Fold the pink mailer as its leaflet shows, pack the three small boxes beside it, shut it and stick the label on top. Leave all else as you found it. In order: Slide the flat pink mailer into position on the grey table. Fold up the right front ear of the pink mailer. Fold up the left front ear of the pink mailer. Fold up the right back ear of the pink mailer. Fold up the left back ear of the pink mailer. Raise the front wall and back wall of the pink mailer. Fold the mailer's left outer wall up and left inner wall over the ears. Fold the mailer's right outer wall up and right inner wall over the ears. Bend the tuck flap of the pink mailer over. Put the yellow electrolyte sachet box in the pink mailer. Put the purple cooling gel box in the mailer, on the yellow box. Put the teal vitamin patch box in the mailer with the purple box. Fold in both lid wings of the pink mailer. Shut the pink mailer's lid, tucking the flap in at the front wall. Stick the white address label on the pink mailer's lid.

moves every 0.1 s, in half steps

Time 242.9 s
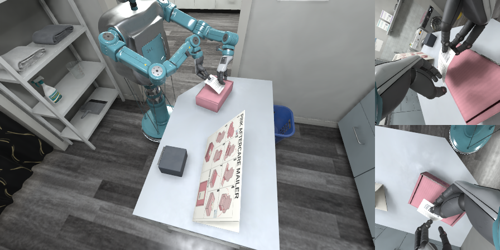C554 R520670457562533429475594522000t517541624i519550625m504551624e450643440 L542673454520597485554502584026t515473624i521432626m504432626e515638540

L500502500
Rt501525488m500496498 L503502500
hold
hold
hold
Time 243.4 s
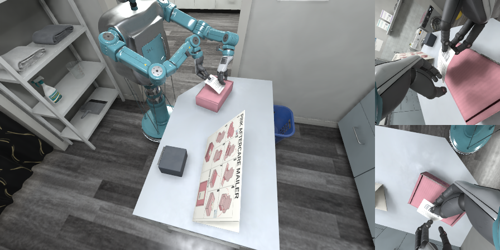C554 R520670457562533429474594522000t516541624i519551625m504551624e450644440 L543673454520597485554502584026t515473624i521433626m504432626e515638540

R500524500500494500500e496500491 L487510482
R500544500502490499500e490502482 L477518467
R500540497e491504487 L476522466
R500526500 L482520474
R501518502501498502500 L485524481
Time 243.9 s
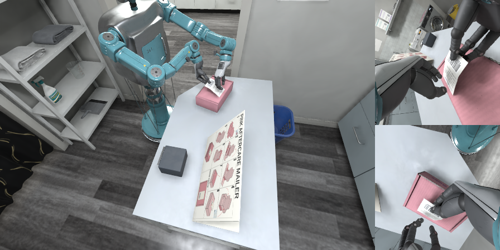C554 R520677457565534432474594522000t516541624i519551625m504551624e449644438 L538677448520597486554502584026t515473624i521433626m504432626e512639535

R500512500 L487528485
R499506498 L491534491
L496536498
L498530501
Rt500525489m500496499 L500520500
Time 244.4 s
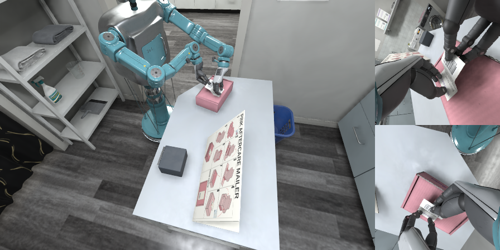C554 R520679457566534433473594522000t516541624i519551625m504551624e448645438 L536685446520597485554502584025t515473624i521433626m504432626e509642533

Li500499500
hold
hold
Rt500519492i500485493m500496498 Li500498500
Rt500506497i500495498m500499499 Lt500500501
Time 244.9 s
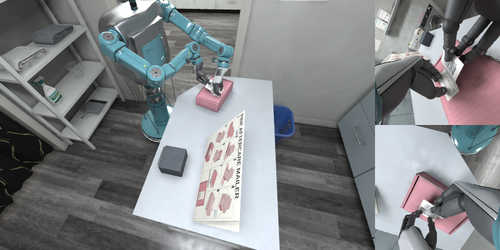C554 R520679457566534433473594522000t516541624i520551625m504552625e448645438 L536685445520597485554502584026t515474624i521434625m504432626e509642533

Rt500499500i499501500m500501500
Rt499499500i498502500
Rt500499500i499503500m500502500
Rt500498500i500503500m500502500
Rt500495500i500508500m500506500
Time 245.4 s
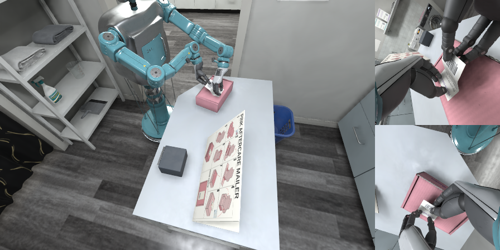C554 R520679457566534433473594522000t515539624i519553625m504555625e448645438 L536685445520597485554502584025t515473625i521433625m504432626e509642533

Rt500493500i501511500m500509500
Rt500495500i501511500m501507500 Lt501501500i500499501
Rt500497500i502509500m501503500
hold
R498498501i501501500 Li501498501
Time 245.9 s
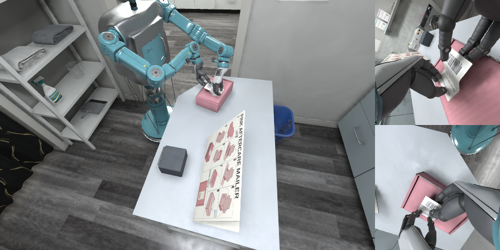C554 R520679457566534433473594522016t515533624i521566625m504563625e448645438 L536685445520597485554502584026t514474625i521433625m504432626e509642533

R497496502i500497500m500499500
R493494505i500495500
R491492504
R487490506
R485490510500500500500m500496498e502490496 Lt501501499
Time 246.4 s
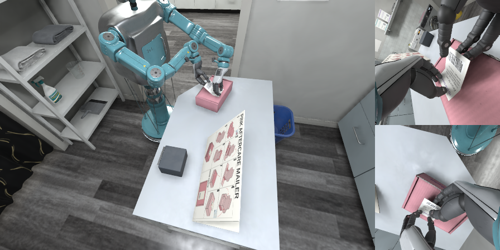C554 R518677458566534433473594522016t515532624i521563626m504565627e448645437 L536685445519597485554502584026t516474625i522433626m504432626e509642533

R486490512m500495498e505484494
R488490511e505484494 Li500497500
R487492509m500495497e504486495 Lt499500500
R487492509e502486496 Li500497500
Rm500495497e502490499 L502512503
